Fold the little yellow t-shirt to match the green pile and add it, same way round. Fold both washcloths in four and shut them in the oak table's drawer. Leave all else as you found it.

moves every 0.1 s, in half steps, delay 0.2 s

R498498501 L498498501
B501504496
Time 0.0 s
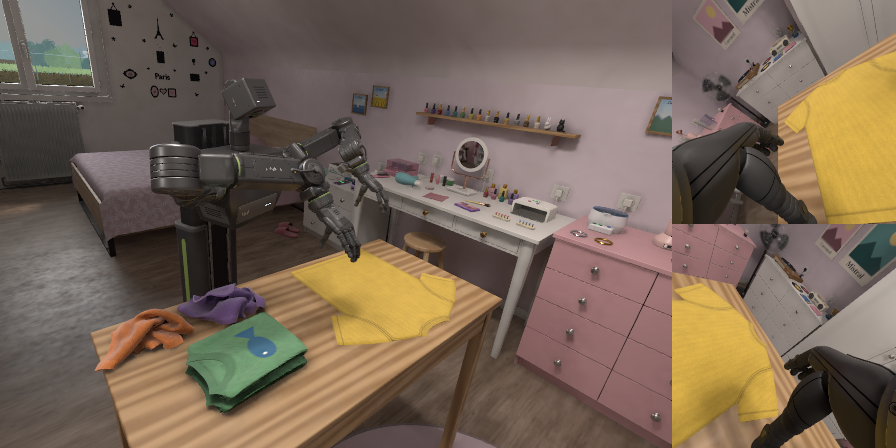C522 R514597449500600500588500453081t513490603i518589604m503590605r489590602l476588586e430544419 L542596536500600500412500547081t513510603i518411604m503410605r489410602l476412586e517545623

B503514487
B505527474
B508541462
B511552452
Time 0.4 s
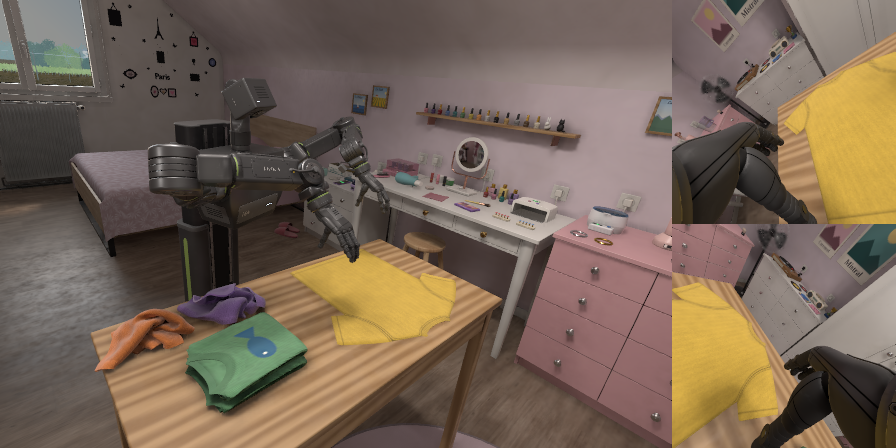C522 R514596449500600500587500451081t513490603i518589604m503590605r489590602l476588586e429544420 L543595535500600501413500549081t513510603i518411604m503410605r489410602l476412586e520545623

B514559445
B515562441
B515562441
B514559444
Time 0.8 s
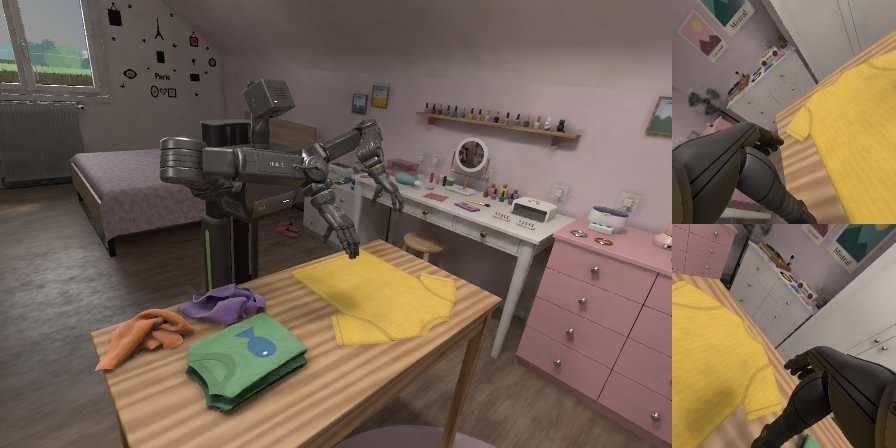C522 R515596454500600500580500440081t513490603i518589604m503590605r489590602l476588586e427544435 L557596535500600500420500560081t513510603i518411604m503410605r489410602l476412586e542545625

B512552451
B509542460
B506530472
B503516485
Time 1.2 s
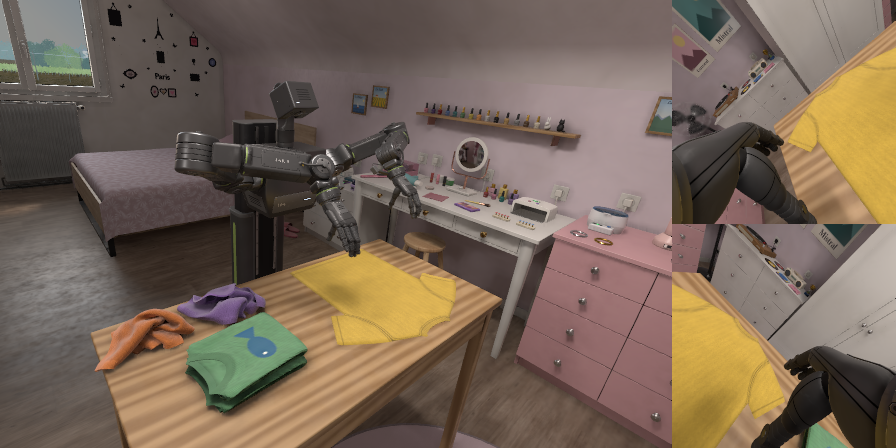C522 R517596458500600500569500428081t513490603i518589604m503590605r489590602l476588586e427544454 L571596532500600500431500572081t513510603i518411604m503410605r489410602l476412586e571545622

hold
hold
hold
hold
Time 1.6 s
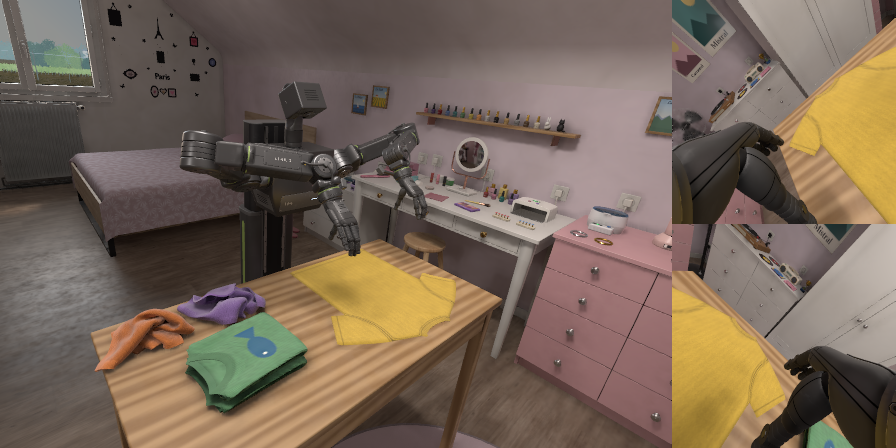C522 R517596459500600500567500425081t513490603i518589604m503590605r489590602l476588586e427544460 L573596530500600500433500575081t513510603i518411604m503410605r489410602l476412586e581544620

hold
hold
hold
hold
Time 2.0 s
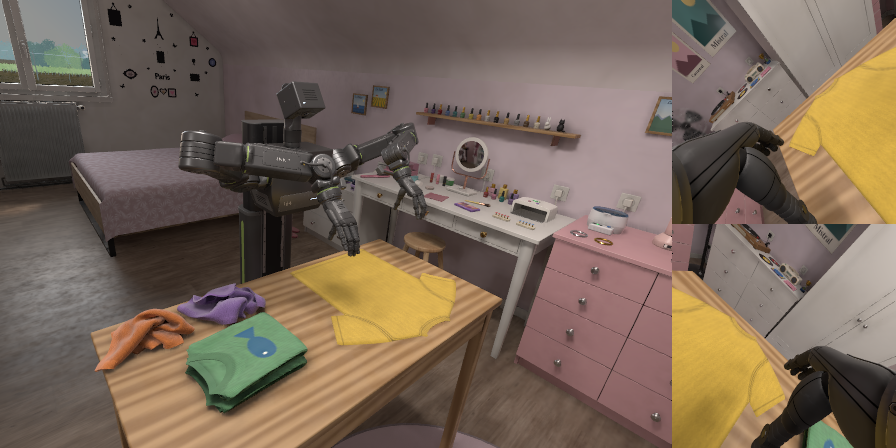C522 R517596459500600500567500425081t513490603i518589604m503590605r489590602l476588586e427544460 L573596530500600500433500575081t513510603i518411604m503410605r489410602l476412586e580545621

R498500494500496500500t500503501i500497501m500497500r500497500l500498501 L481500493500506500500t500497501i500503501m500503500r500503500l500502501
R500502485500492500500t500509501i500491501m500491500r500491500l500494503 L465502487500514500500t500492501i500509501m500509500r500509500l500506503
R502504477500488500500t500512501i500488501m500488500r500488500l500492504 L446506477500520500500t500488501i500512501m500512500r500512500l500508504
R501508473500484500500t500512500i500488500m500488500r500488500 L435506474500526500500t500488500i500512500m500512500r500512500
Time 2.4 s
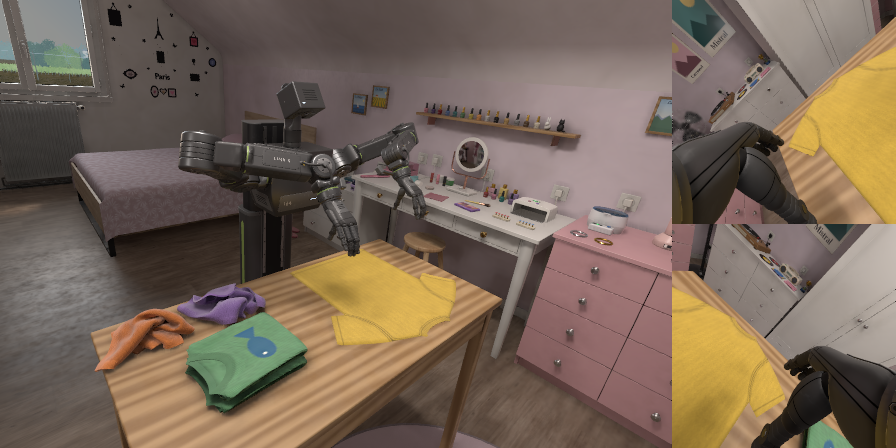C522 R517596459500600500567500426081t513491604i518588605m503588605r489588602l476587586e427544460 L572596530500600500434500575081t513509604i518412605m503412605r490412602l476413586e580545620

R502510468500482500500t500511500i500490500m500488500r500488500l501494503 L427510468500528500500t500489500i500511500m500512500r500512500l500506503
R502510468500480500500t500511500i500489500m500488500r500488500l501491502 L421512468500532500500t500489500i500511500m500512500r500512500l501509502e499476449
R503512466499478498500t500512500i500488500m500488500r500488500l500490502 L416514465500534500500t500487500i500512500m500512500r500512500l501513502e496474441
R503514464499476498500t500506500i500499500m500500499r500496500l500492501 L412516464500538500500t500498500i500501500m500502500r500505500l500509501e498476438
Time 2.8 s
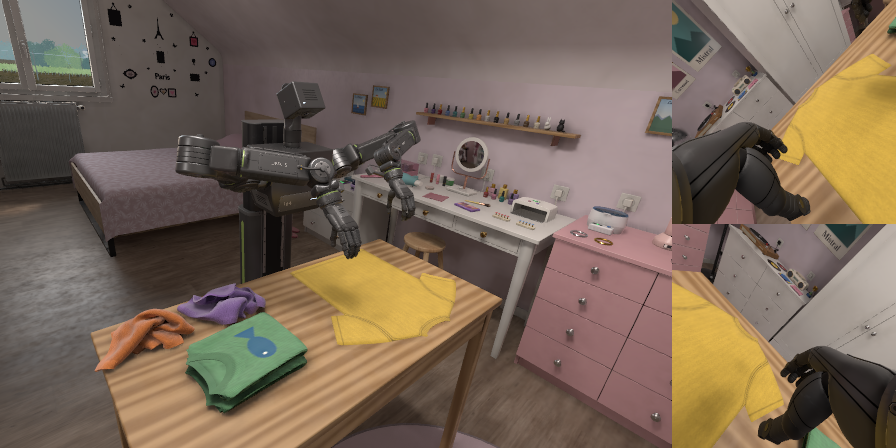C522 R518598454499600500573501432055t513505605i518573606m503573605r490573602l477579590e426547459 L563597526500600500445500584055t513495604i518428606m503427605r490427602l476421590e581542615

R502518462499474498500t501516497i500494499m500497499r500496500l500493500 L407518461498540501500t500490499i500504500m500502500r500505500l500507500e496480431
R504520462499474498500t500501500i500498500m500497500r500498500l500497500 L407520461499542502500t499500500i500503500m500502500r500502500l500501500e495484427
R504524462500472500500t500504499i500495499m500497500l500496500 L404524460499544502500t500497500i500505500m500505500r500504500l500504500e493488421
R504524462500472500500t501514497i500489498m500494499 L404526460501546502500t500498500i500504500m500505500l500503500e492492417
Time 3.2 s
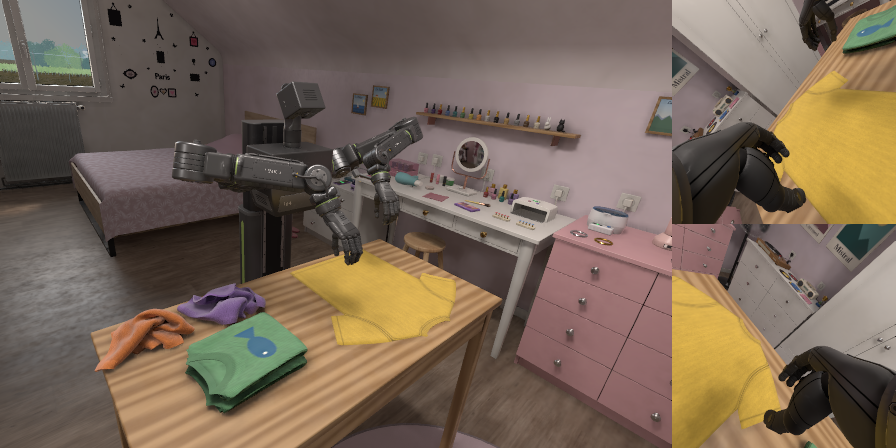C522 R519600448500600500582500442035t513519604i518565605m503567605r490565602l477567592e424550458 L549600520501600500463500593039t513486604i518434606m503433605r490436602l477433592e580538605

R504528462500470500500t500499500i500499500m500500501 L402530460500548500500t501488498i500506499m500503499e493498413
R504528462499470498500t500495501i500502501m500499501 L405530461498548501500t500499500i500501500m500502500l500501500e489502412
R503532464499470498500t499490502 L405532463498548501500t500495499i500503499m500502499l500501500
R503534466498470499500 L408534465499550502500t500504501i500498500m500500501
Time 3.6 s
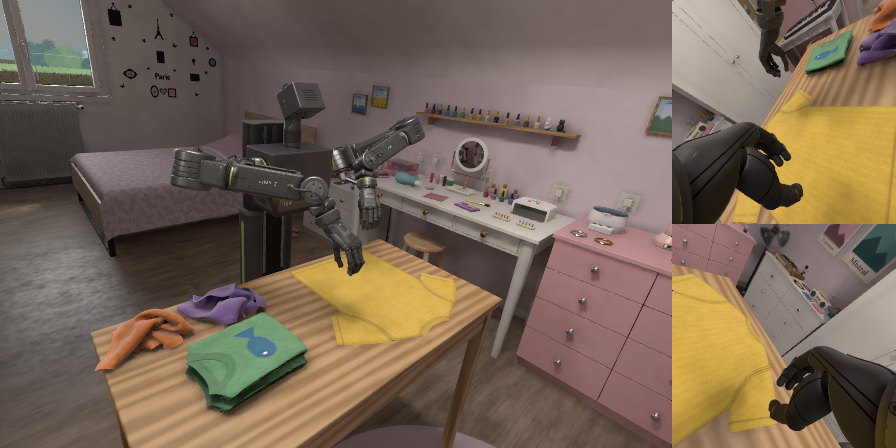C522 R519604442499600501590501456024t513524603i518558605m503563605r490563602l477565592e423554457 L534604513501600501487499599027t513479604i518441605m503439605r490439602l477437592e578536592

R504536468498470499500 L410538466499550502500
R504536470499468498500 L412538466498550501500
R505536472500468500500 L417540469498550501500t500501500e476522417
R503538474500470500500 L419538470498548501500
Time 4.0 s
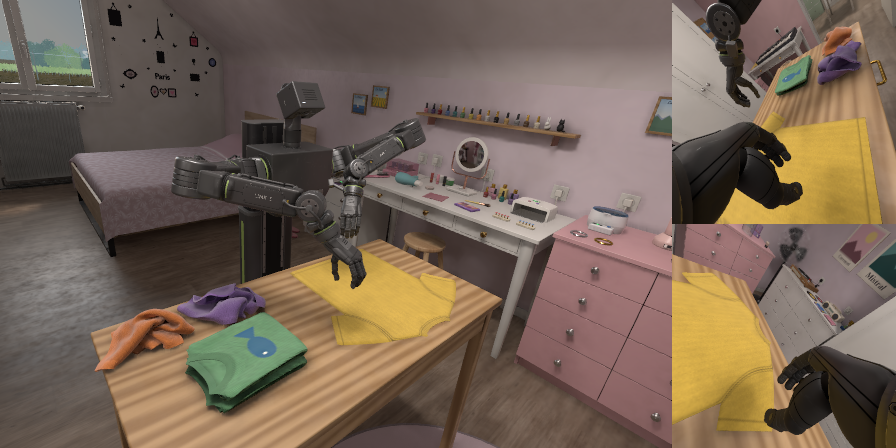C522 R520610436500600500596500471034t513516604i518562606m503563606r490563602l477565592e424558456 L519610507500600501514499599029t513481604i518440605m503439606r490439602l477437592e576537578

R502538477500470500500 L424540473498548501500
R503538479499472498500 L427540476498546501500
R503538481499474498500 L434540476500542500500
R504540482498478501500 L438542479500536500500
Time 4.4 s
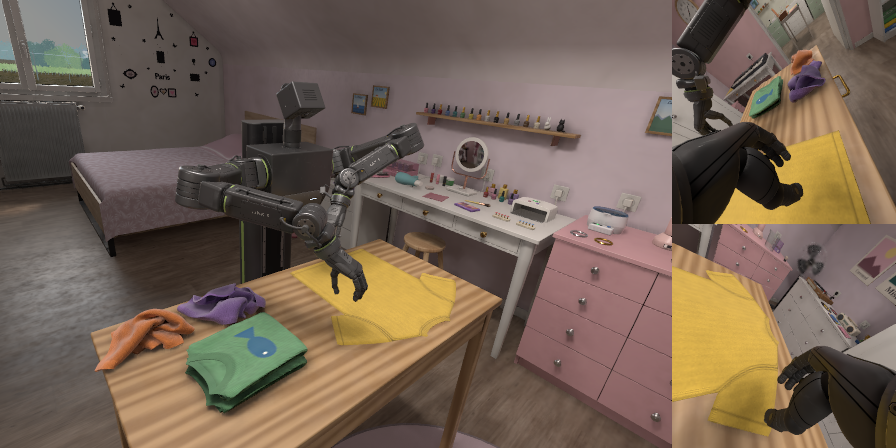C522 R521616432500600501599500488034t513516604i518562606m503563606r490563602l477565592e426563455 L506616503501600500539500592030t513482604i518440605m503439606r490439602l477437592e572540566

R502542485498480501500 L443542482501532502500
R503544489498482501500e520522499 L448544485499530502500
R502544491500484500500 L453544486499528502500
R502542491500484500500 L457542487498526501500e472522456
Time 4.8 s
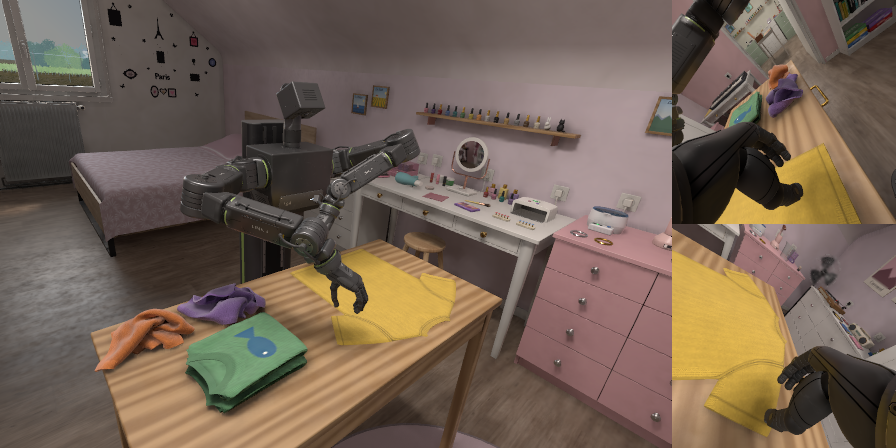C522 R521623428500600500600500501034t513516604i518562606m503563606r490563602l477565592e429568454 L497623499501600501557499582030t513482604i518440605m503439606r490439602l477437592e567545555

R502540491500486500500 L462540490498524501500e473524460
R502536493499486498500 L467538492498522501500e480532466
R501534496500488500500 L472536495500520500500e490544472
R501530498500490500500 L476530496500516500500e494542477
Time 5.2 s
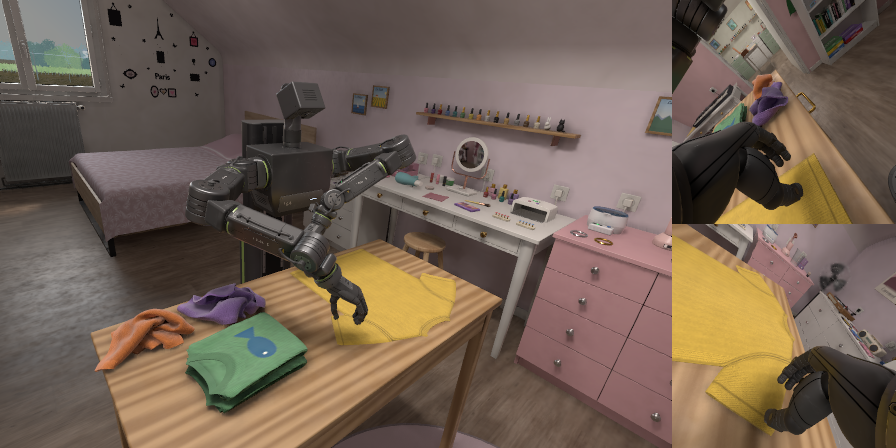C522 R521630427500600501600500509034t513516604i518562606m503563606r490563602l477565592e432572454 L490630497500600500568500573030t513482604i518440605m503439606r490439602l477437592e562549548

L483520498500512500500
R501510502
hold
hold
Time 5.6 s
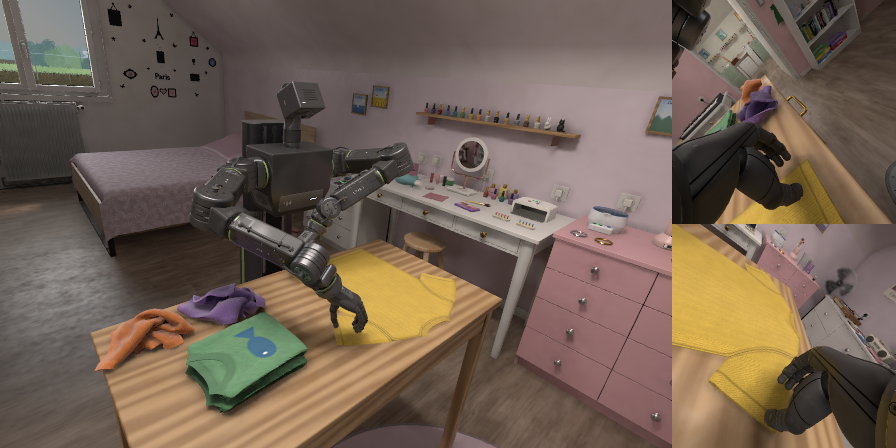C522 R522635426500600501599500514034t513516604i518562606m503563606r490563602l477565592e434575453 L486634496500600500575500567030t513482604i518440605m503439606r490439602l477437592e561555544

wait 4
R499496504 L500498506
hold
R499496504
hold
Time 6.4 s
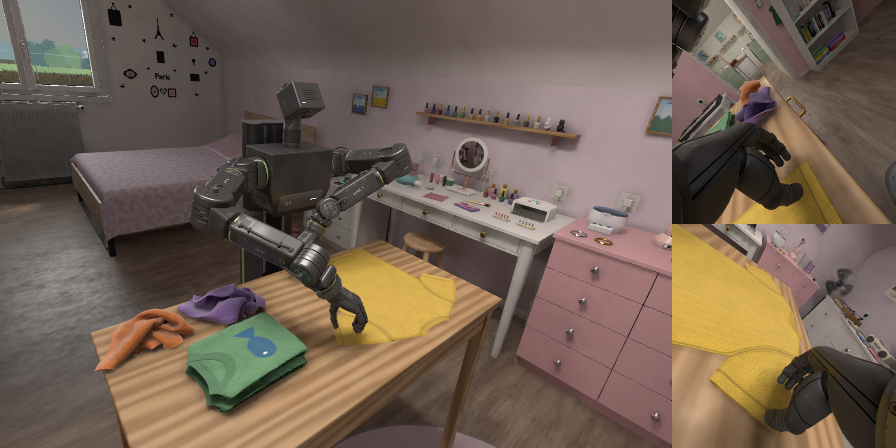C522 R522635426500600501599500515034t513516604i518562606m503563606r490563602l477565592e435576453 L486635496500600500575500566030t513482604i518440605m503439606r490439602l477437592e561555544

hold
R501502504 L501504504
R501506504 L501508504
R501510504 L501512504
R501514502 L501516504
R501518502 L501518504
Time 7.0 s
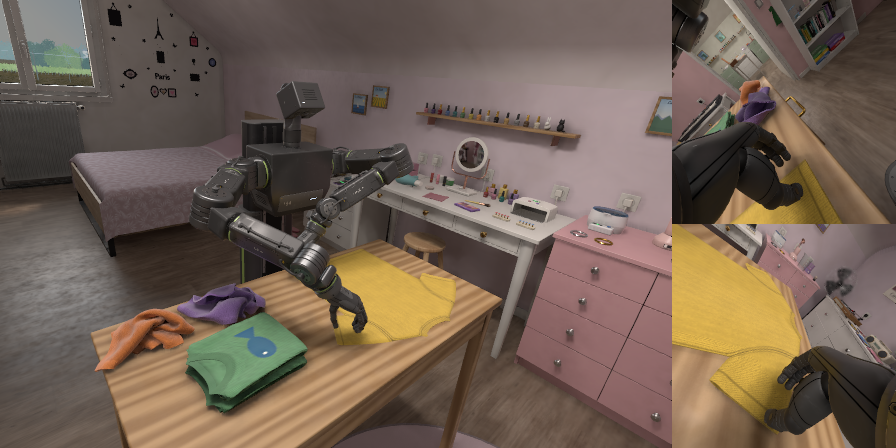C522 R522635426500600501599500515034t513516604i518562606m503563606r490563602l477565592e434576453 L486635496500600500575500566030t513482604i518440605m503439606r490439602l477437592e561556544

R501520504 L501520504
R501518504 L501520502
R501518504 L501520504
R501516502 L502516501
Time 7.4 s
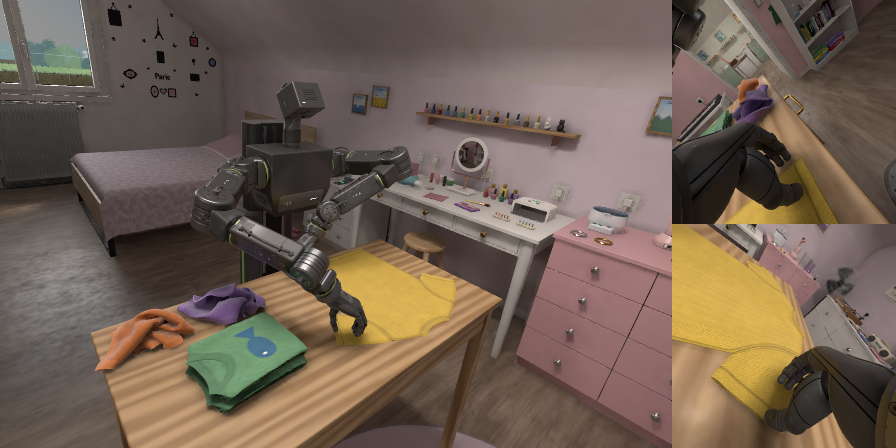C522 R522638426500600501599500515034t513516604i518562606m503563606r490563602l477565592e435577453 L486638496500600500575500566030t513482604i518440605m503439606r490439602l477437592e561558543

R501514502 L503514503
hold
hold
R499504502
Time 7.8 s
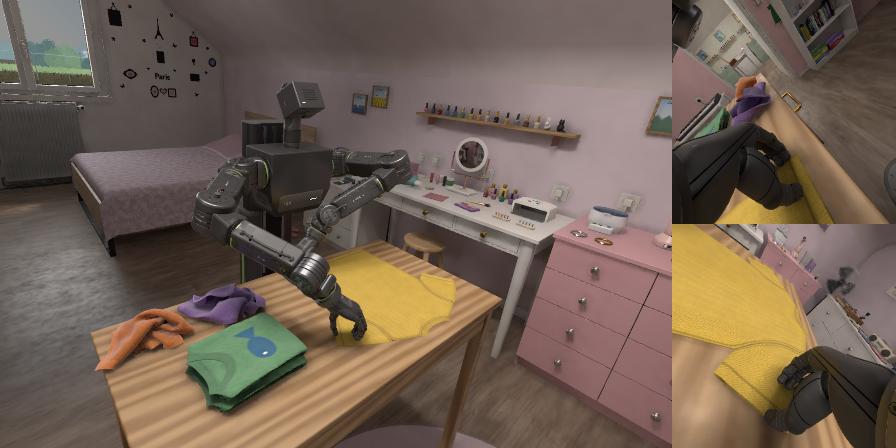C522 R522641426500600501599500515033t513516604i518562606m503562605r490563602l477565592e436579454 L486641496500600500575500566030t513482604i518440605m503439606r490439602l477437592e561561543

Lm500501499
Ri500501500 L501504502
hold
Rt500503500i500497500m500498500r500497500l500499500 Lt500500501i500501500m500502500r500502500l500502500
R501504502t500505500i500495500m500495500r500495500l500496500 L501504504t500497500i500504500m500504500r500505500l500505500
R503504503r500495500 L503504503r500505500
R505504503t500505500i500494500m500495500r500495500l500496500 L505504505t500496500i500504500m500504500r500505500l500505500
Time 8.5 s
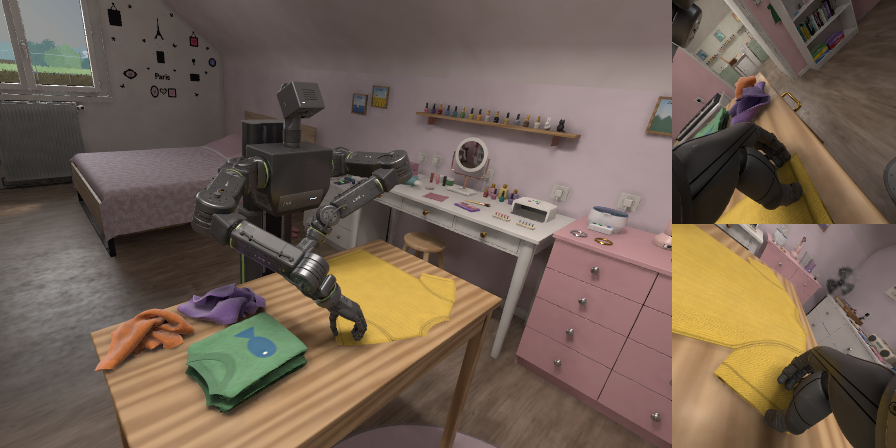C522 R522641426500600500599500515032t512517604i518562606m503562605r490562602l477564592e436579454 L486641496500600500575500566028t513481604i518440605m503440605r490440602l477438592e561561543

R505504503t500504500i500494500m500495500r500495500l500495500 L505504505t500496500i500504500m500504500r500505500l500505500
R505502503t500504500i500494500m500495500r500495500l500495500 L505504505i500504500r500505500l500505500
R505504503t500504500i500493500m500495500r500494500l500495500 L505504505t500496500i500504500m500504500r500505500l500505500
R505504503t500504500i500493500m500495500r500494500l500494500 L505504505i500504500m500504500r500505500l500506500
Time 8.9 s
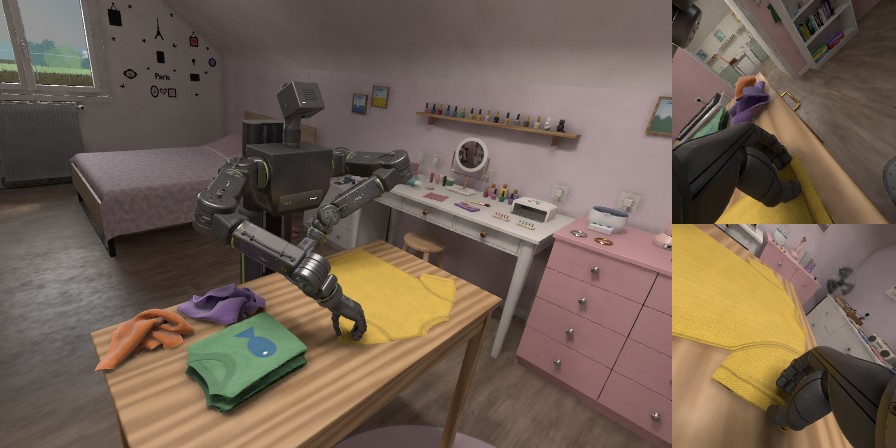C522 R523641426500600501599500515022t512522605i518556606m503556605r490556602l477559592e436579454 L487641497500600500575499566020t513478604i518445605m503445605r490446602l477445592e562561543

R505504503t500505500i500493500m500495500r500494500l500494500 L506504507t500497500i500505500m500504500r500505500l500506500
R505504503t500505500i500492499m500495500r500494500l500494500 L506504507t500496500i500505500m500504500r500506500l500506500
R505504503t500505500i500491499m500494500r500494500l500494500 L504504507i500505500m500504500r500506500l500506500
Rt500505500i500492499m500494500r500494500l500494500 L503504505t499497500i500505500m500504500r500506500l500506500
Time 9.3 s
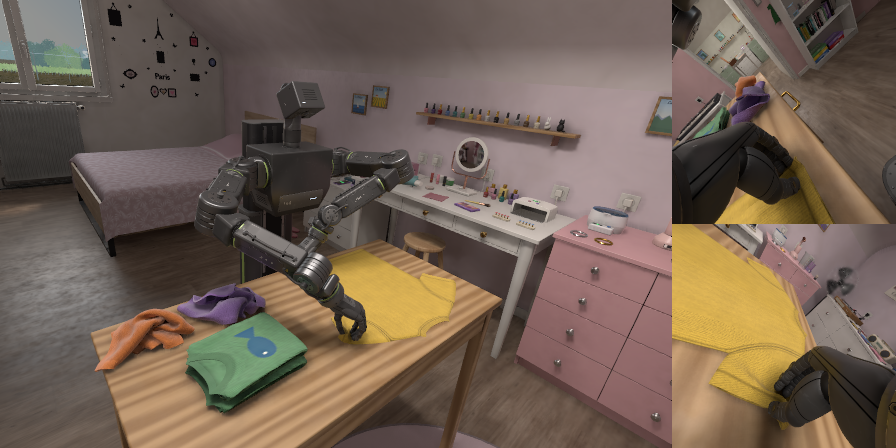C522 R524641426500600501599499515012t512526605i518550606m503551606r490549602l477552592e437579454 L488641497500600500575500566012t513474604i518450605m503449605r490452602l477451592e563561544

Rt500506500i500493499m500494500r500494500l500494500 Lt499496500i500505500m500504500r500506500l501506500
Rt500506500i500493498m500494500r500494500l501494500 Li500506500m500504500r500506499
Rt500508499i500494498m500494499l501494500 Lt500496500i500506499m500505500
Rt500503499m500493499 Lt500495500i500507498m500505500
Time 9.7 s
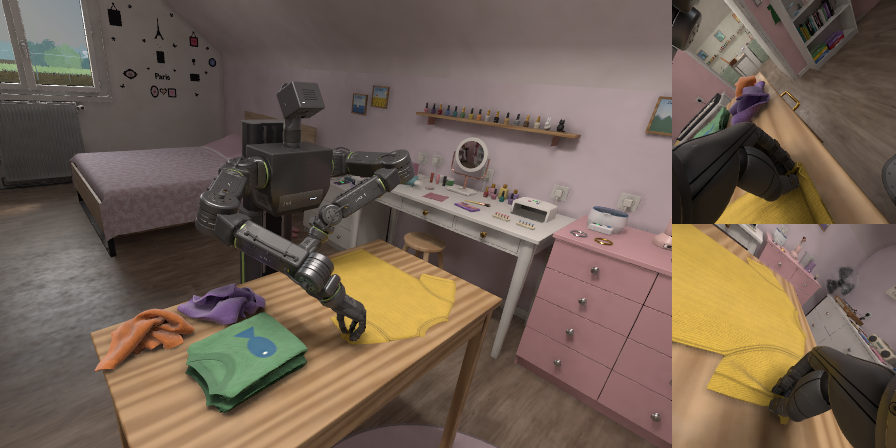C522 R524641427500600501599500515002t512529605i518543606m503545606r489542603l476545592e438579454 L488641498500600500575500566005t513472604i518454606m503454605r489459603l477458592e563561544

Rt502516495i499492497m500495498 Lt500494500m500505500r500501500
Rt503529487i497485493m501493496 Lt500498500m500505500
Rt505539479i496480490m501491494 Lt501486495i499507497m500503498
Lt503473488i498514494m501507496
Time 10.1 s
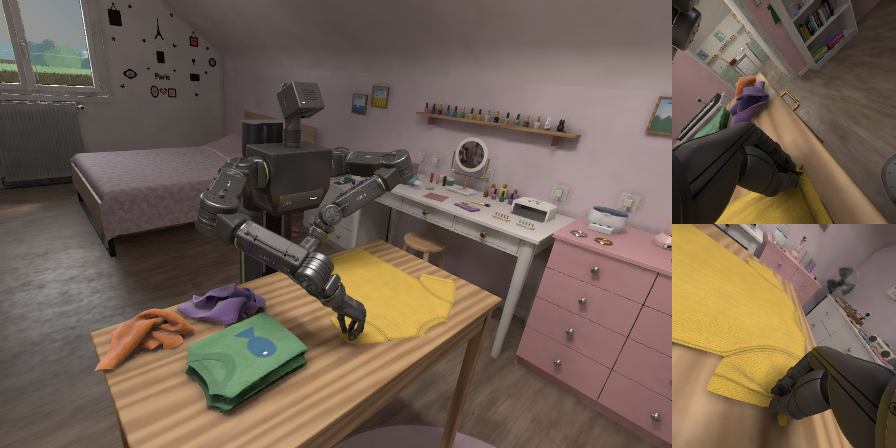C522 R524640427500600500599500515000t512529606i519541605m503541606r489538603l477540592e438579454 L488641498500600500575500566000t513471605i518458606m503459606r489462602l477460592e563561544

Lt505463480i497519490m501509494
hold
hold
hold
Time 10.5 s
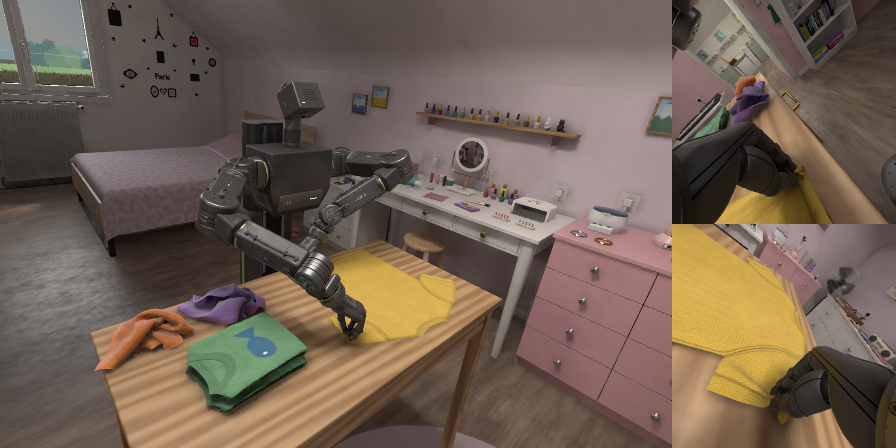C522 R524641426500600500599500515000t513531605i519541605m507542606r489538603l477540592e438579454 L488641498500600500575500566000t512469605i518458605m504459605r489462602l477460592e563561544

Li497520490
hold
R501502504 L501504502
R503492505 L503500503
R509482510 L503496505
R514470513498498501500 L506492507498500501500
R517460518 L506488509
R520456521 L507484511m501510495
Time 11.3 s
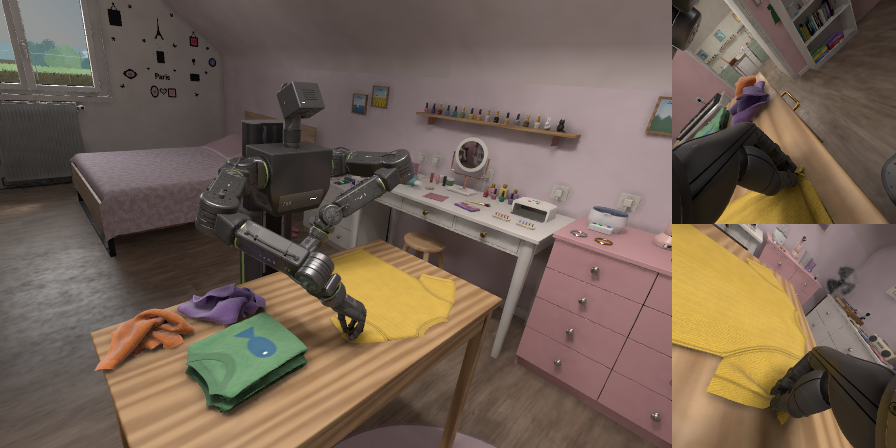C522 R525640427500600501599500514000t513531605i519541605m507542606r489538603l477540592e438579454 L489640498500600500575500566000t512469605i518458605m504459605r489462602l477460592e563561545

R523454523500498500500 L507482511499500502500
R526452526501498502500 L509482510
R528450528501496502500 L509482512499500502500t506473484i497518490
R534448532499496502500e528468505 L512482513497500503500
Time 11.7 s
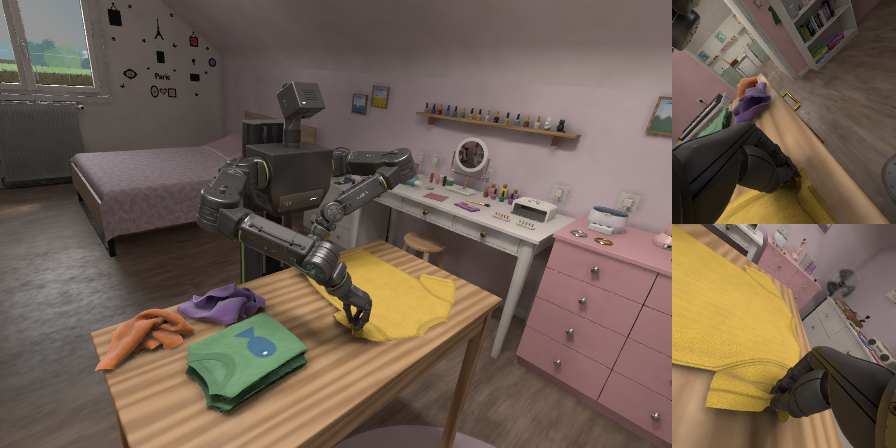C522 R528634429500600500599500515000t513532605i519541605m507542606r489538603l477540592e439576454 L490638499500600500575500566000t511460602i518461604m502462604r489462602l477460592e565559546

R536448534499494502500 L512480515495500503500
R541448539497488505500 L515480517494500508500m502509495
R545446544498484509500 L517478518490500511500
R550446547499480511500 L518480520489500513500t502503502i499498501m501498500r500496500l499498500
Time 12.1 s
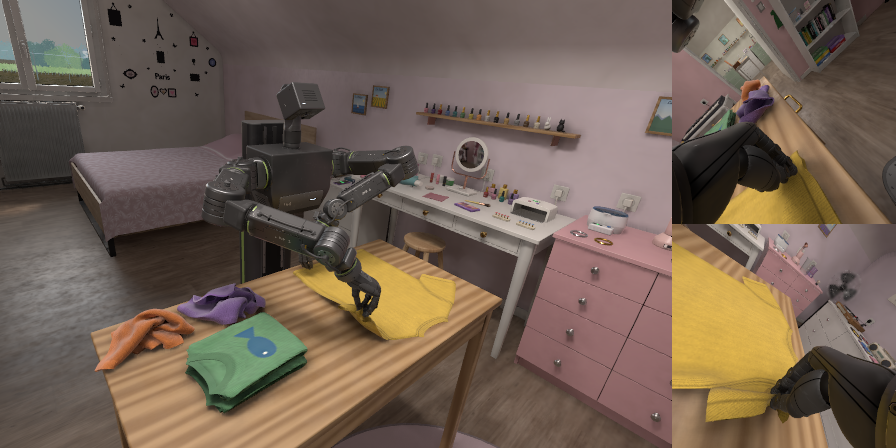C522 R533626433499600500598502518000t513532605i519541605m507542606r489538603l477540592e442571454 L491636500498600498575503566000t511458602i518462604m502461605r489462602l477460592e567558549

R555450549497480511500 L520482521487500514500t502500501i499500500m500499500l500496500
R558458553497478511500 L520484521487500514500t501500500i500499500m499499500
R558470555497478511500e580482526 L520490521487500514500t501500499m499499500
R558486555497476511500 L520496521486500516500t500504500i501500500m499498501
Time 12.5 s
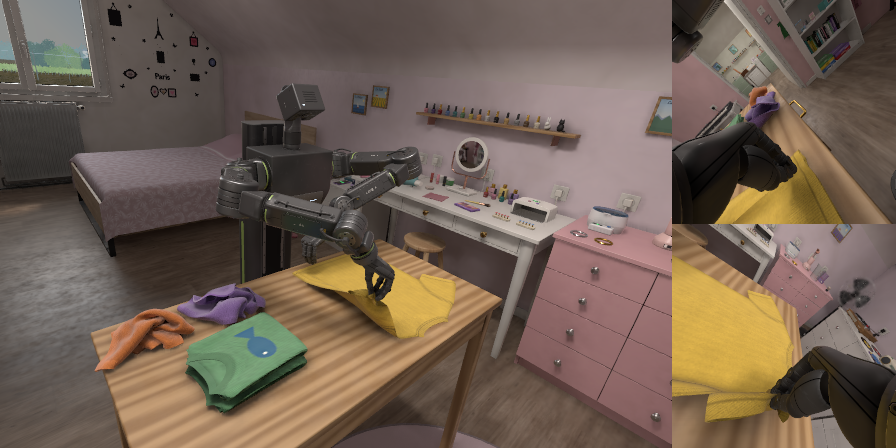C522 R540618440494600498596507527000t513532605i519541605m507542606r489538603l477540592e451567456 L494632503492599493574511566000t511460603i518459605m503460605r489459602l477458592e573560556

R558500553494478510500 L520500521486500516500t500504500
R558518553494478510500 L522506521486500516500t500503500m500498501
R556528553492478510500 L520508520487500514500t500501499i501500500
R553534550494478510500 L520508520487500514500t500501500
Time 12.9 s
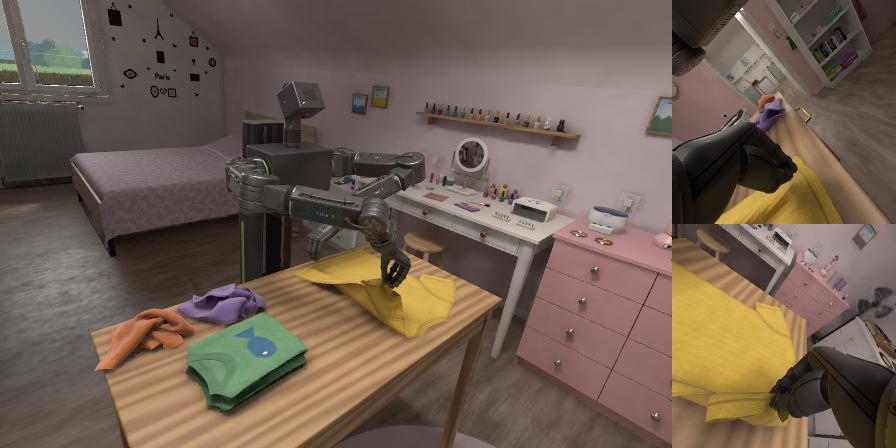C522 R549615448488599495591513538000t513532605i519541605m507542606r489538603l477540592e463565460 L497631505484598485573522565000t511461602i519459605m503460605r489458602l477456592e580566564

R548538549494478510500 L517510518487500514500
R545538544496482507500 L515510519489500511500t499501500i500499500
R540538539495486505500 L514512515492500508500
R535540536497490503500 L512512513494500508500
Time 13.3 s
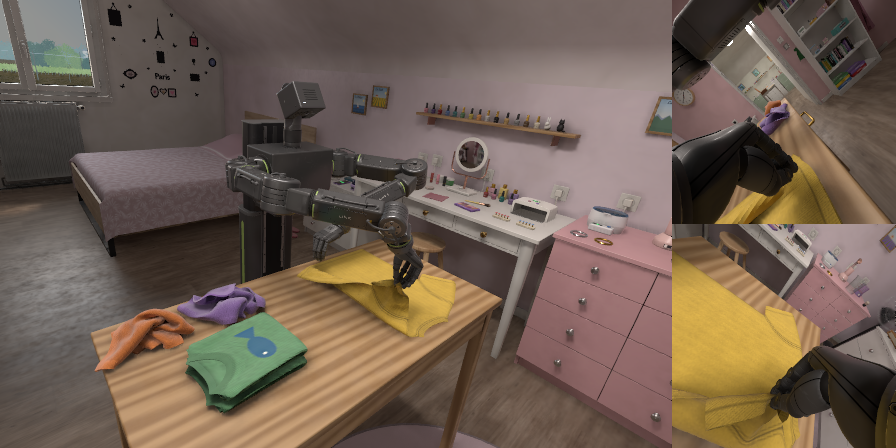C522 R558620455483598491585520548000t513532605i519541605m507542606r489538603l477540592e476568466 L500632508476595479571532563000t511461602i520459605m503460605r489458602l477456592e584573573

R531540531497492503500 L509512512m499498501
R528542528497492503500 L509512510497500505500t499501500i501498501
R525540524 L507512511497500503500
R521540523497494503500 L506512509497500503500
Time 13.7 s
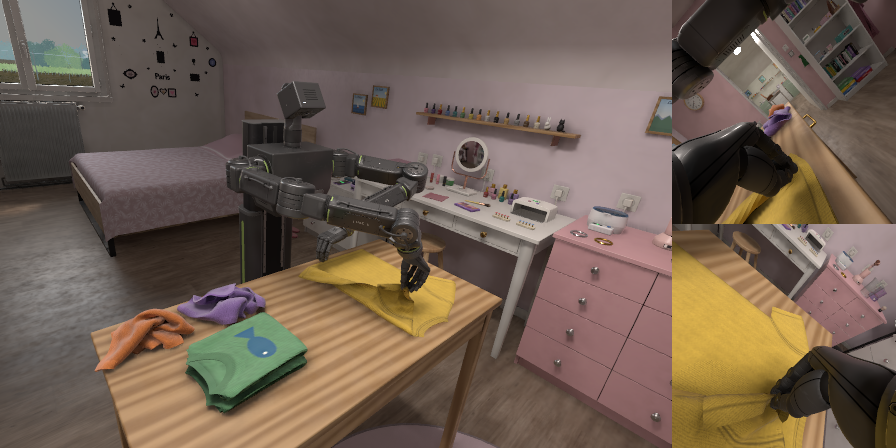C522 R564626461481597488581523554000t513532605i519541605m507542606r489538603l477540592e484572472 L503634510471592475569538561000t511462601i519460605m503460605r489458602l477456592e586577578

R518536520 L506512507497500503500
R513534517499494502500 L503512505497500503500
R510530514 L503510505
hold
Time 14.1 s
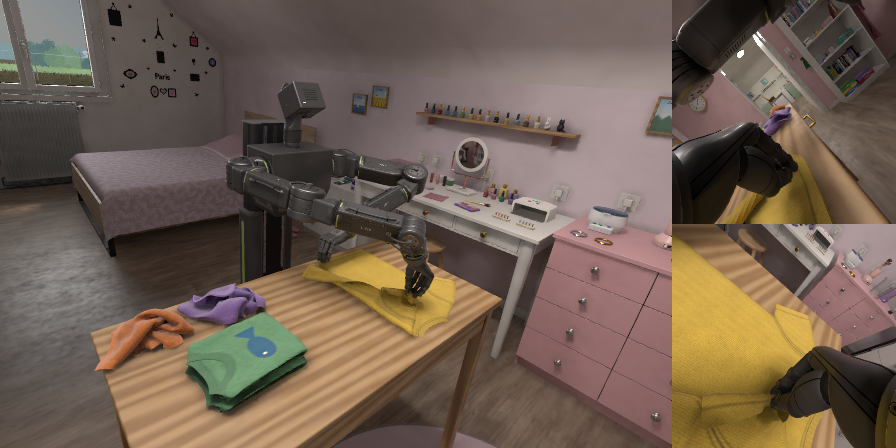C522 R569633464479597486579525556000t513532605i519541605m507542606r489538603l477540592e491577479 L504636511470591473568541560000t511462601i520458605m502459605r489458602l477456592e587579581

R502510506 Lt499501500
hold
Lm501500500
hold
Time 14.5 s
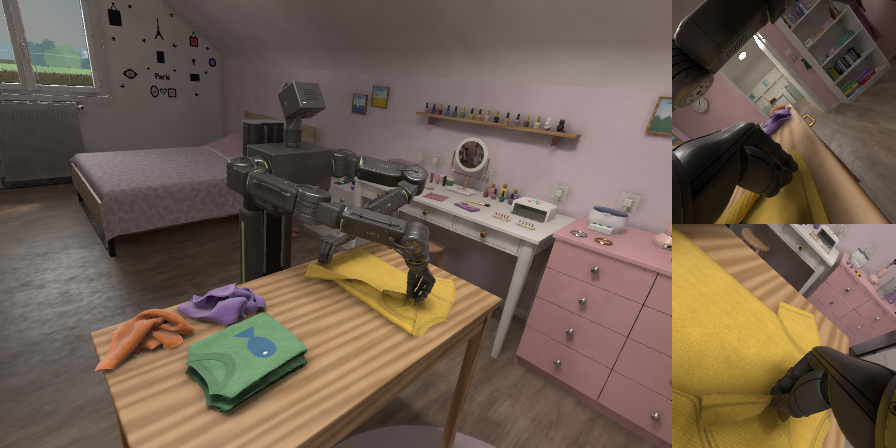C522 R570637466479597485578526557000t513532605i519541605m507542606r489538603l477540592e494580483 L505637512469591472568542560000t511462601i520458605m502458606r489458602l477456592e587581582

Lt499500501i499501500
hold
R494498502 Lm500501499
R490498503 L496500499
hold
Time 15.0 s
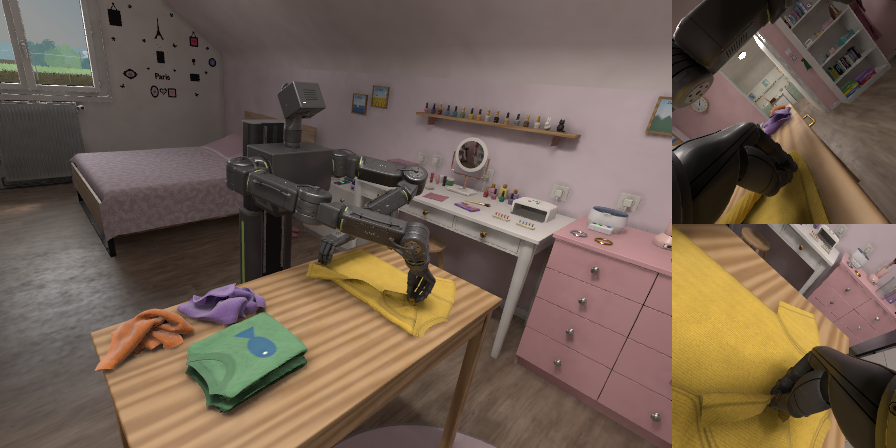C522 R571637466479597485578526557000t513532605i519541605m507542606r489538603l477540592e495580484 L505637512469591472568542560000t511462602i520458605m503458606r489458602l477456592e587581582

Lt499500500
L496498499
hold
Li499502499
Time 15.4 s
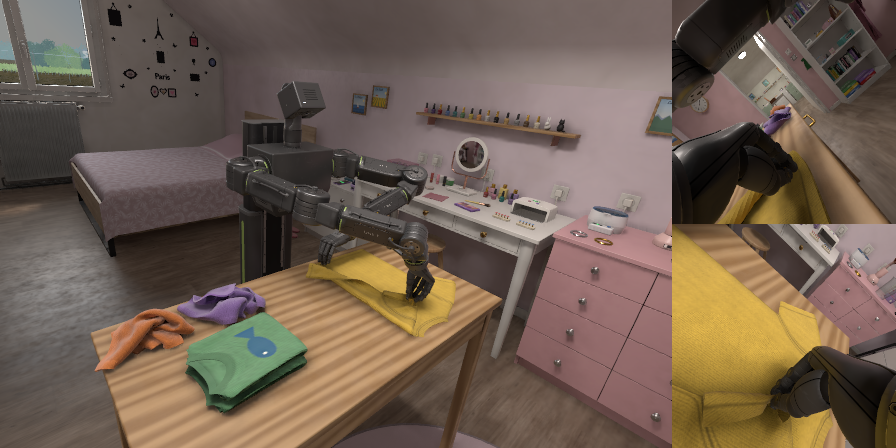C522 R570637466479597485578526557000t513532605i519541605m507542606r489538603l477540592e494579482 L504637511469591472568542560000t510462602i520458605m502458606r489458602l477456592e587581582

hold
Rt504532483i497484492m497492495r500502500l499502500 Lt499502500i499500500m500499500r500498500l499499500
R496500501501500498500t502514493i499501499m497502498r499509501l498509501 L498494501501498498500t499511502i501492502m500492501r500492500l499492501
R496500501503500495500t500491499i500516500m498516500r499523502l498522501 L498490501503498497500t498521502i500482502m499484501r500483501l499483500
R497502503504500493500t501481500i500520501m500517501r500520500l500523500 L498486501505498495500t499522501i500481500m499480501r500481500l500483500
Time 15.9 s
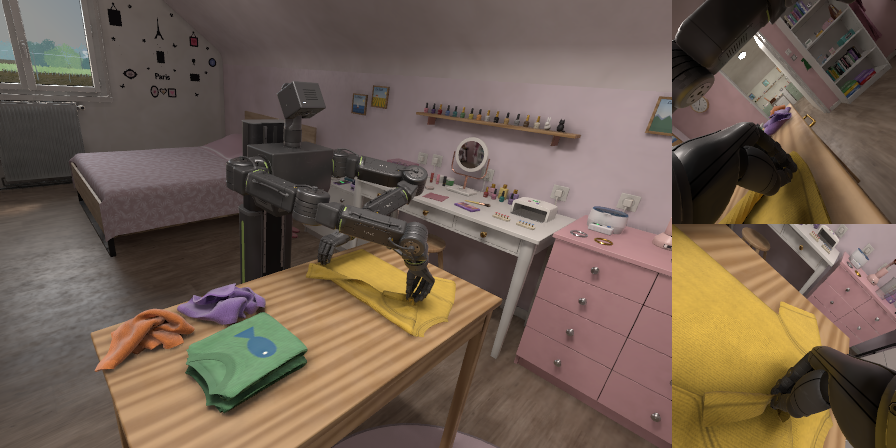C522 R570637466479597485578526557000t512532605i518541605m505542605r489539603l477540592e493579482 L504637511469591472568542560000t510462602i519458606m502457606r489457602l477455592e587581582

R497502505t501478501i499518500m500515500 L498486501505498495500t500515500i500485500m501487499r500487500l501490499
R499502504505500495500t500486500i499512499m500511499r501506498l502507499 L498486499505498495500t501507500i499492499m501493499r500493499l501493499
R502500506505500495500t500496500i499505499m500506500r500505499l501503499 L498486499505496495500t502502500i499497499
R502500508505500495500i500501500m500503500 L498486501505496495500
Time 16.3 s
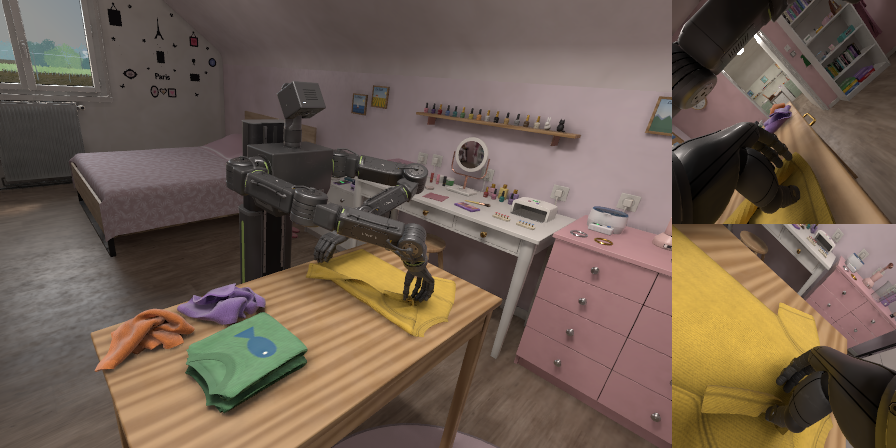C522 R570637466482597487578522558031t513516605i518561606m504559605r489560603l476563592e492580480 L505635511471592474568539562032t509484603i519439606m502438606r489438602l477439592e587579581

R502500508504500493500 L498486501507496494500
R502500508506500492500l500501500 L498486499506494492500t501500501
R505500509508500490500 L497486495508492492500t501500501e495472481
R507500511509500487500 L494484491510490489500e493472475
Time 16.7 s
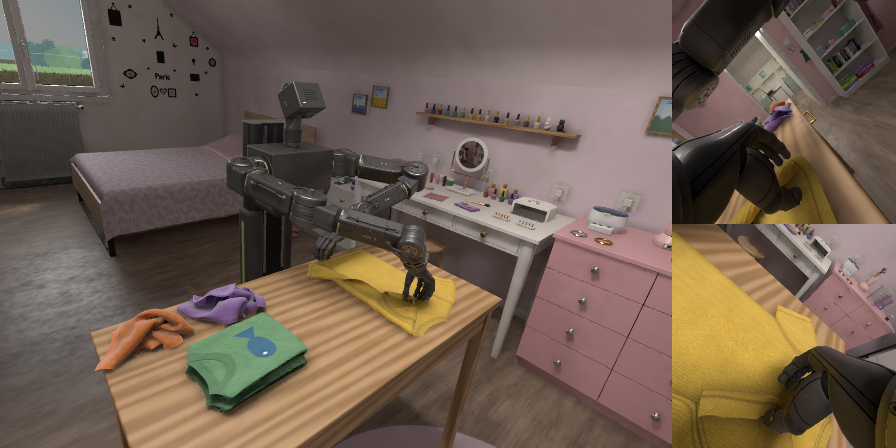C522 R571638467485598489579519558036t513515605i518564606m504564605r489564602l477565592e492581480 L505633511474594476568535564035t511485604i518437605m503437606r489437602l477435592e587576580

R512500513508500485500 L491484488511488489500e492474469
R515500517510500485500 L490484484513486488500t501499500m501500499
R515500519510500485500 L487486483513486488500
R516500521510500485500 L487486481513486488500
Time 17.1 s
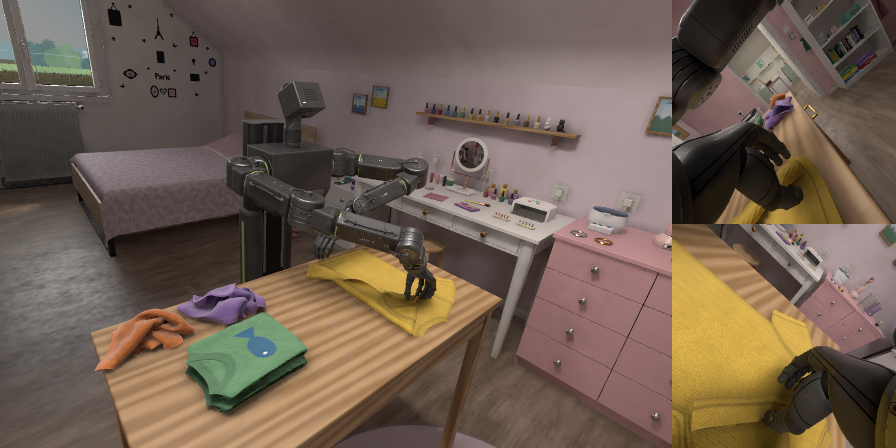C522 R573638468491599494580511559036t513515605i518563606m504564605r489564602l477566592e490582479 L504631510481596480566528570035t511485604i518437605m503437606r489437602l477435592e586573577

R516498522509502487500 L486488477513484488500
R515492525506506492500 L483492474513480488500
R516484527503510495500 L479494468515476488500
R516476527501512498500 L477496467516474490500
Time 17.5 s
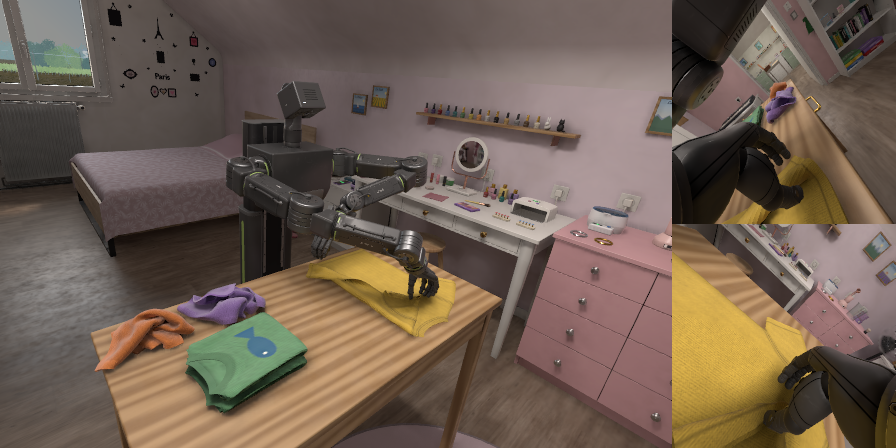C522 R577638472499600499581501559036t513515605i518563606m504564605r489564602l477566592e490584478 L503629507488598486561518577034t512484604i518437605m504437605r489437602l477435592e583569570

R512470522500512500500 L477496467514476490500
R504466515500512500500 L480496472511480493500
R497462511500510500500 L484498478509484494500
R490460509500508500500 L487500483505488497500
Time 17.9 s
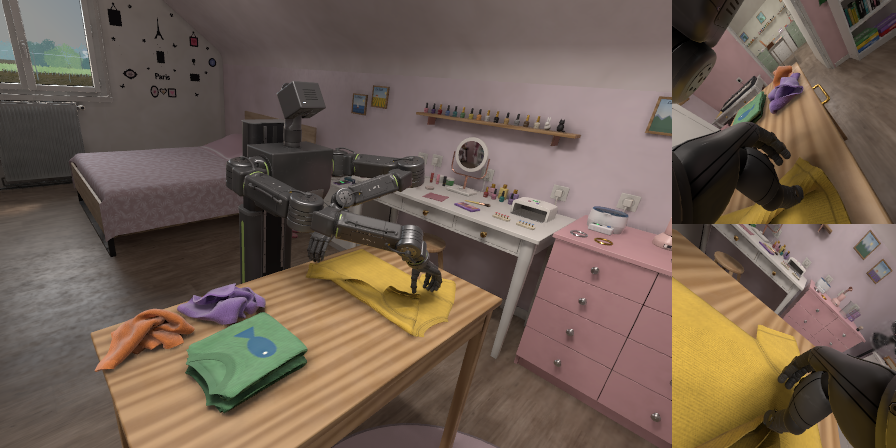C522 R579635475500600500584500554036t513515605i518563606m504564605r489564602l477566592e490583478 L500629502496600494551508585034t512484604i518437605m504437605r489437602l477435592e578568561

R482458509500506500500 L488500485503492497500
R476456511500506500500 L488500487503494497500
R468452513500506500500e464462466 L491502488503494497500e492498486
R462448514500506500500e460458465 L491504490e488498485
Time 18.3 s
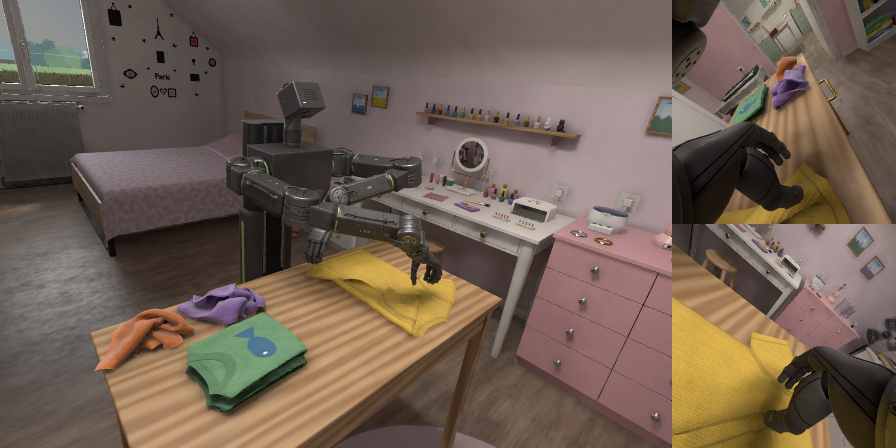C522 R578629477500600500587500550036t513515605i518563606m504564605r489564602l477566592e487579475 L498629499498600497546504589034t512484604i518437605m504437605r489437602l477435592e574567555

R455446518e453454465 L491504490502494499500
R449444520502506499500 L492504492502494499500
R445442519 L493506496504494499500
R439438519500506500500 L495506497503494497500
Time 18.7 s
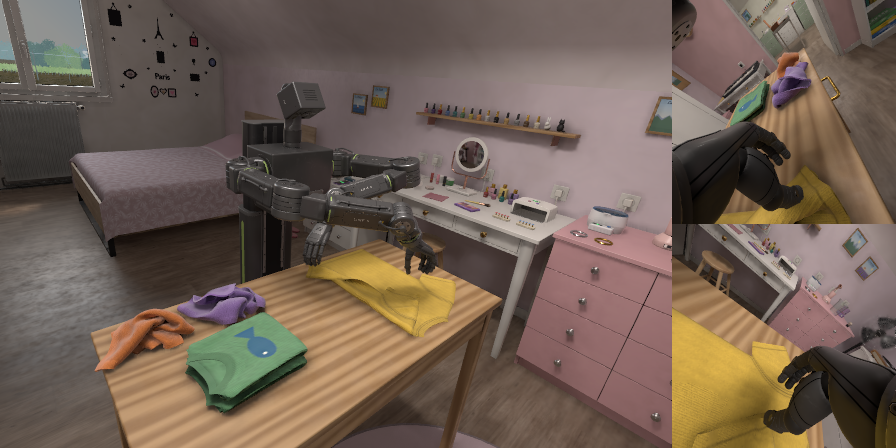C522 R573621479500600500588500548036t513515605i518563606m504564605r489564602l477566592e480572469 L497630497499600498543502590034t512484604i518437605m504437605r489437602l477435592e572567553

R446446515 L498506499
R462464512
R481482507 L498502501500498500500
R493494504502500501500
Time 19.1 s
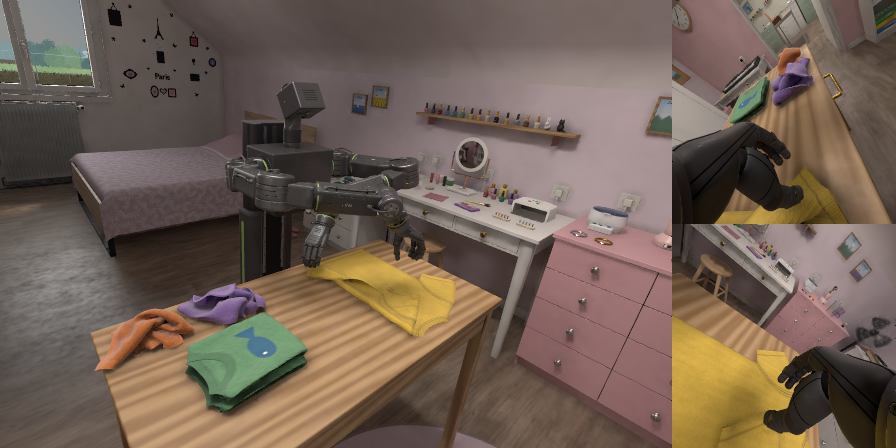C522 R564612481501600499589500545036t513515605i518563606m504564605r489564602l477566592e471565464 L496631496500600500540500591034t512484604i518437605m504437605r489437602l477435592e571567551

hold
hold
hold
hold
